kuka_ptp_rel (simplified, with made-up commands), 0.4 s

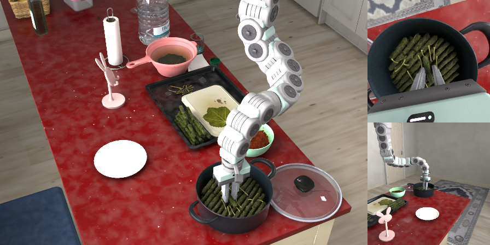R joints -56 2 -30 26 -62 -35 110, 217 395 64, 0 0 -100, 92 38 0, 23. Torso joints 524. Base. Camera 375 1473 1335, 0 -75 -66, -100 1 -1

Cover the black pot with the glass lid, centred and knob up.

PTP_REL {A1 -8.64, A2 1.34, A3 -0.31, A4 2.71, A5 -5.29, A6 -2.72, A7 -2.51}
GRIP(41.7)
